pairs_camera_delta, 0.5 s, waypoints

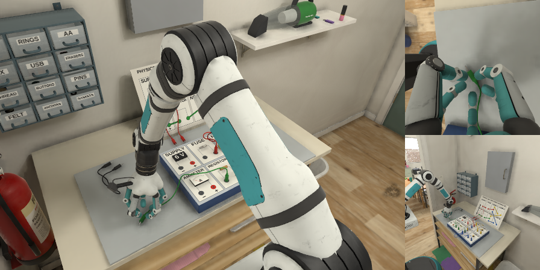R -183 240 927, -12 91 40, 36 -33 87, 36, tips 0 -27 132, 19 -7 142, 15 21 133, -15 21 133, -20 -6 142. Base. Camera 811, 1 -77 -63

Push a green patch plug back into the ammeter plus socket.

position x=+0 y=+12 z=+11 grip=-1 thumb thumb_x=+0 thumb_y=+0 thumb_z=+0 index index_x=-3 index_y=+1 index_z=-2 middle middle_x=+0 middle_y=+0 middle_z=+0 ring ring_x=-1 ring_y=+1 ring_z=+0 little little_x=+3 little_y=+0 little_z=-1 | base forward=+0 left=+0 turn_left=+0.0
